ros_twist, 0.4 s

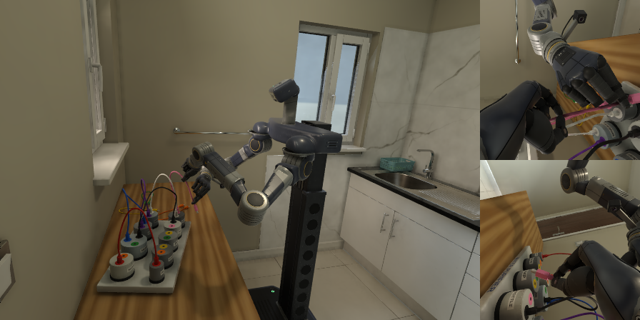R 464 21 1003, 63 42 -65, -16 89 42, 0, tips 16 40 125, 16 52 126, 7 44 64, -10 41 57, -22 40 52. L 510 -17 1091, 58 -27 -76, 43 90 0, 0, tips 18 -40 107, 19 -53 109, 6 -45 63, -10 -43 56, -22 -42 51. Base. Camera 602 1136 1504, -28 -92 -26, -96 27 6

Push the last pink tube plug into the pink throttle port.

right_twist: {linear: {x: 0.000, y: 0.000, z: 0.000}, angular: {x: 0.00, y: 0.00, z: 0.00}}
right_gripper: {position: 0.000}
right_thumb: {thumb_x: 0.000, thumb_y: 0.000, thumb_z: 0.000}
right_index: {index_x: 0.000, index_y: 0.000, index_z: 0.000}
right_middle: {middle_x: 0.000, middle_y: 0.003, middle_z: -0.003}
right_ring: {ring_x: 0.000, ring_y: 0.003, ring_z: -0.002}
right_little: {little_x: -0.001, little_y: 0.003, little_z: -0.002}
left_twist: {linear: {x: 0.000, y: 0.000, z: 0.000}, angular: {x: 0.00, y: 0.00, z: 0.00}}
left_gripper: {position: 0.000}
left_thumb: {thumb_x: 0.000, thumb_y: 0.000, thumb_z: 0.000}
left_index: {index_x: 0.000, index_y: 0.000, index_z: 0.000}
left_middle: {middle_x: 0.000, middle_y: 0.000, middle_z: 0.000}
left_ring: {ring_x: 0.000, ring_y: 0.000, ring_z: 0.000}
left_little: {little_x: 0.000, little_y: 0.000, little_z: 0.000}
cmd_vel: {linear: {x: 0.000, y: 0.000}, angular: {z: 0.000}}
